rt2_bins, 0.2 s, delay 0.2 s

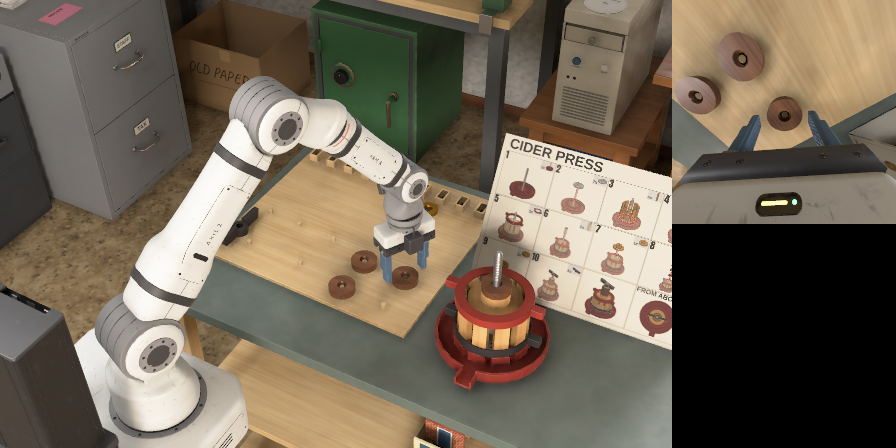R 570 -199 43, 0 0 -100, 86 -51 1, 68. Base. Camera -603 -826 1303, 63 42 -65, 52 -85 -5

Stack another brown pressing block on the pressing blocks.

0 128 128 126 128 128 128 97 128 128 128
